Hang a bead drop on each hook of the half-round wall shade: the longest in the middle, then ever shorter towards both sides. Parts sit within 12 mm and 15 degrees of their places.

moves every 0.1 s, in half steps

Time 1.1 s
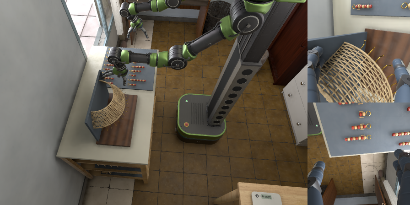C559 R471783570500600500400500509126t500425646i512574647m488574647e534697561 L437771456452588504587548492126t500575645i512426647m488425646e535709446

R504498499 L502498499
R502504506501508504500 L505490509499500503500
R498516513502518510500 L510480522498502505500
R498524524501530515500 L522472537496504508500
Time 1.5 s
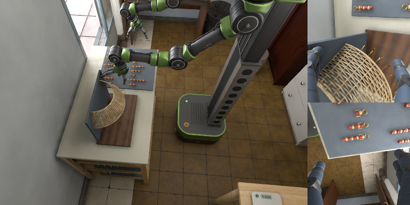C559 R470785572497600501401497516126t500425646i512574647m488574647e535697561 L437770458451587504586549491126t500575645i512426647m488423646e536710447

R503526531502536516500 L533468545497504510500m500501500
R507520536502540516500 L544468550498504511500m500502501
R514518538501542515500 L553470547498504511500m500503501
R515512537501544515500 L559480540498504511500
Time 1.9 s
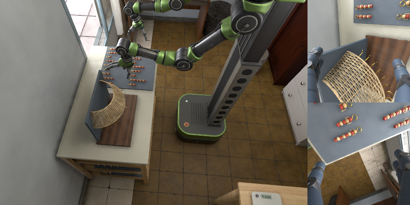C559 R470789578488599503409488540126t500425646i512574647m488574647e541704565 L445764467445583504583555488126t500575645i512426647m488425646e545716450

R518510538500544513500 L565490532500504511500
R518506538500544513500 L569500520499504509500
R521502539502544512500 L575508509501504508500
R523498541502544510500 L580514497502502506500
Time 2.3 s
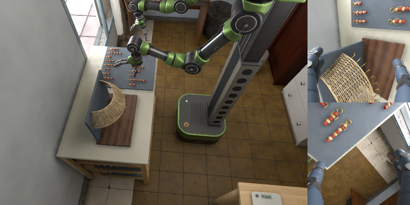C559 R473791586482598508425481564126t500425646i512574647m488574647e550711568 L457764470440580505579560486126t500575645i512426647m488426646e558724450

R525494540500544511500 L583518489502500506500
R525490540500544511500 L585520482
R529488539500544511500 L587520477503498503500
R531484540500544511500 L590520472
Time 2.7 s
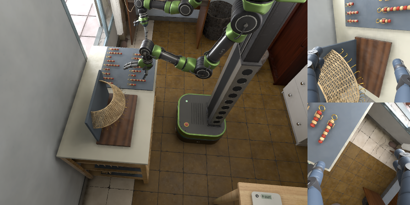C559 R478789594479597513447477582126t500425646i512574647m488574647e559717569 L473768467438579506578562487126t500575645i512426647m488426646e574730447

R531480540498544511500 L592522467503498501500
R533476539498544511500 L593520462502498499500
R535472538498544511500 L592518460504496499500
R537468538498544511500 L591516459504494499500
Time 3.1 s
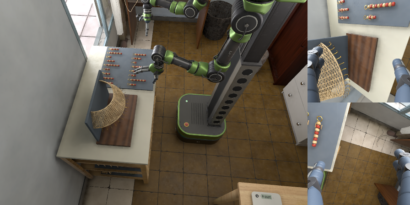C559 R483785601477596518474476593126t500425646i512574647m488574647e568722569 L489771461438579506578562490126t500575645i512426647m488426646e591733442

R539466537497544510500 L591516457503494497500
R541462536497544510500 L591512457501494497500
R543458536495542510500 L591510457501494496500
R544454535496542512500 L590508459501494496500
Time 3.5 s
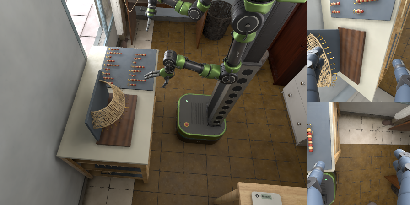C559 R490778608476595522502478597126t500425646i512574647m488574647e577726569 L506774453440580505579560493126t500575645i512426647m488426646e608733439

R546452534496544512500 L587506458501492496500
R548450532495544510500 L586502461501492496500
R549448529495544510500 L584500461501492496500
R551446529493542511500 L579498465500492494500
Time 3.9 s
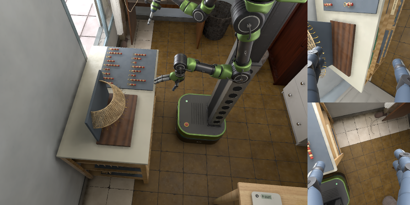C559 R499769614476594526530482594126t500425646i512574647m488574647e585729567 L521774446442581502581558497126t500575645i512426647m488426646e623730438

R553446528494542513500 L575498467500492494500
R552444526494542513500 L570496471500492494500
R552444526494544513500 L565496473501494496500
R551446524491544512500 L558494477501494496500
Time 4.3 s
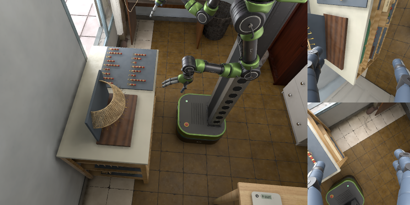C559 R508759620476593528555489583126t500425646i512574647m488574647e592731564 L534774441445583500583555501126t500575645i512426647m488426646e635726440

R552446520491542512500 L552494479499494496500
R548450517491540512500 L543494483499494496500
R543454512492536513500 L535496485499496496500
R532468507495528508500 L524498491
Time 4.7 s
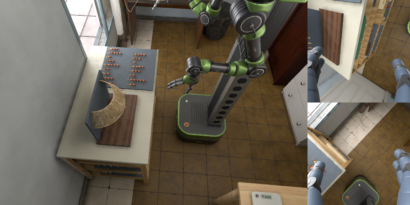C559 R516750623476593528574499567126t500425646i512574647m488574647e597732562 L541773438447585498585553504126t500575645i512426647m488426646e641723442

R518482504 L513498495
hold
R502498499500500500500
hold
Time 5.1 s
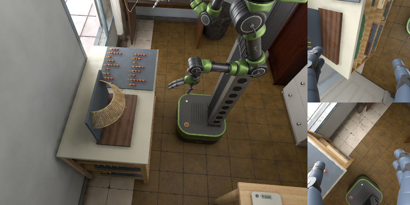C559 R518749623476593529577500564126t500425646i512574647m488574647e598732561 L542773438447585498585553504126t500575645i512426647m488426646e643722442

hold
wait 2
R503496497 L503500497
hold
hold
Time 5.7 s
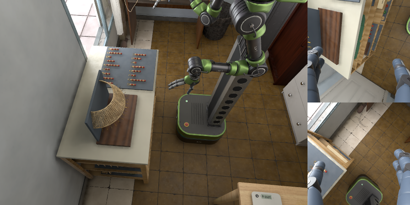C559 R518749623476593529577500564126t500425646i512574647m488574647e598732561 L542773438447585498585553504126t500575645i512426647m488426646e643722443

R502500499
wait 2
B500500501
B500498506
B501494516
B502490527
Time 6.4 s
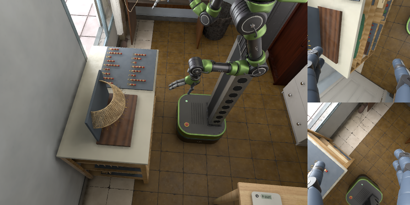C559 R515748621476593528575500566126t500425646i512574647m488574647e597732561 L544773437447585497585553506126t500575645i512426647m488426646e644722444

B502487537
B503483546
B503480554
B504478561
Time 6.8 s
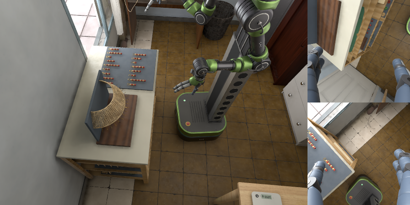C559 R498748613472593525566500575126t500425646i512574647m488574647e587732564 L551773434448585489583553517126t500575645i512426647m488426646e650722455

B505476567
B505474573
B505473576
B506473578
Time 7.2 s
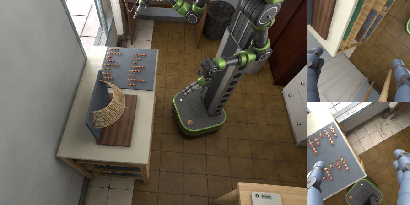C559 R473749594467593518548500588126t500425646i512574647m488574647e571732566 L564773431452585478577553535126t500575645i512426647m488426646e656722473

B506472578
B506473577
B505474575
B505475571
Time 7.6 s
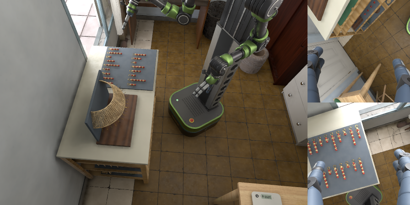C559 R452749568464593510526500597126t500425646i512574647m488574647e553732564 L579773431458585467567553552126t500575645i512426647m488426646e658722493

B504476565
B504479558
B503482551
B503485542
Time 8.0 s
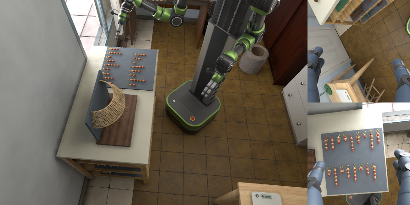C559 R440749545463593503508500600126t500425646i512574647m488574647e540732560 L589773434465585460557553563126t500575645i512426647m488426646e656722509

B502489533
B501492523
B500496512
hold
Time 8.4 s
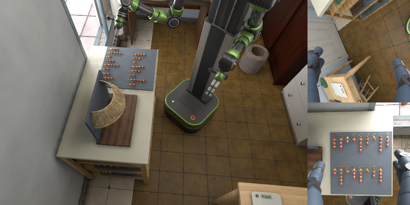C559 R436749535463593500500500600126t500425646i512574647m488574647e535732557 L594773435468585458552553567126t500575645i512426647m488426646e655722515

hold
hold
hold
hold
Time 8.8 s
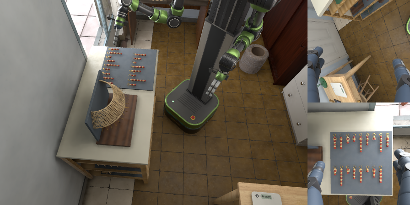C559 R437749535463593500500500600126t500425646i512574647m488574647e536732557 L594773435468585458552553567126t500575645i512426647m488426646e655722515

hold
R503504501 L501504502
R503512501e500514500 L503514501e500514500
R503524501e500528500 L503526501e500528500
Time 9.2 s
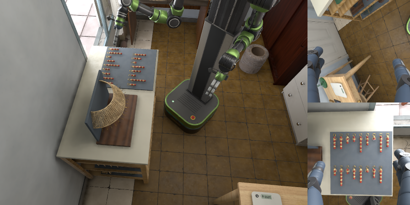C559 R436750535463593500500500600126t500425646i512574647m488574647e536733557 L594774435468585458552553567126t500575645i512426647m488426646e655722515

R502536499e498542501 L502538499e500542500
R502546499e500546500 L502546499e500546500
R502556499e504550501 L502556499e500548500
R503560501e504550501 L503560501e501548502
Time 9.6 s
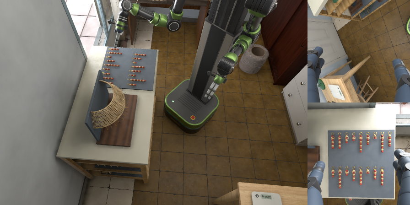C559 R436758535463593500500500600126t500425646i512574647m488574647e536741557 L594782435468585458552553567126t500575645i512426647m488426646e655730515

R503554501e503550501 L503556501e500550500
R503548501e500550500 L503550501e500550500
R502546499e500550500 L502548499e500550500
R502548499e500550500 L502550499e500550500
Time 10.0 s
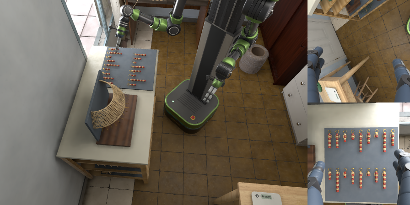C559 R436768535463593500500500600126t500425646i512574647m488574647e536750557 L594792435468585458552553567126t500575645i512426647m488426646e655739515

R500548500e498550501 L502548499e500550500
R501548502e500550500 L503548501e500550500
R503548501e500550500 L501548502e500550500
R503546501e500550500 L501548502e500550500
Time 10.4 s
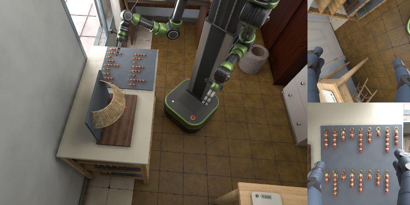C559 R436777535463593500500500600126t500425646i512574647m488574647e536759557 L594801435468585458552553567126t500575645i512426647m488426646e655749515

R502548499e500550500 L502548499e500550500
R502548499e500550500 L502550499e500550500
R502550499e500550500 L502550499e500550500
R503548501e500550500 L503550501e500550500
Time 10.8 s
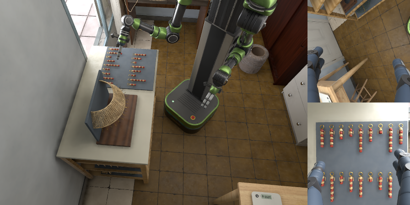C559 R436786535463593500500500600126t500425646i512574647m488574647e536768557 L594811435468585458552553567126t500575645i512426647m488426646e655758515

R503548501e500550500 L503550501e500550500
R503548501e500550500 L503550501e500550500
R502548499e500550500 L500548500e500550500
R500546500e498550501 L500546500e500550500
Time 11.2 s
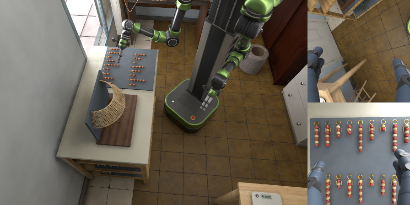C559 R436795535463593500500500600126t500425646i512574647m488574647e536777557 L594820435468585458552553567126t500575645i512426647m488426646e655767515

R500546500e498550501 L500546500e500550500
R503542501e497550499 L503544501e500550500
R503534501e496548499 L503536501e500550500
R503522501e496534499 L503524501e500536500
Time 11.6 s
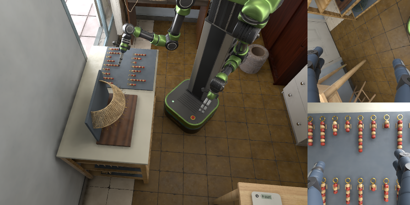C559 R436803535463593500500500600126t500425646i512574647m488574647e536786557 L594828435468585458552553567126t500575645i512426647m488426646e655776515

R502512499 L502512499
R502504499
hold
hold
hold
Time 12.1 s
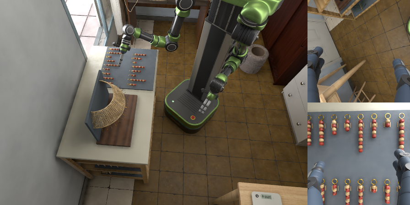C559 R436805535463593500500500600126t500425646i512574647m488574647e536789557 L594829435468585458552553567126t500575645i512426647m488426646e655778515

R508504493499500498500t500507500i500493500m500493500
R514508484500502494500t500512500i500488500m500488500
R522512473499502492500t500511500i500489500m500489500
R528516466498502490500t500511499i500490499m500490499
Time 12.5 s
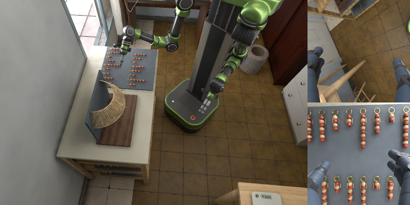C559 R439807532466594500501500600108t500437646i512562647m488562647e536789557 L594829435468585458552553567126t500575645i512426647m488426646e655778515

R534520458498502488500t500511500i500489500m500489500
R539522454499502485500t500511500i500489500m500489500
R541524449498504484500t500512500i500488500m500488500
R544524446498504484500t500511500i500489500m500489500
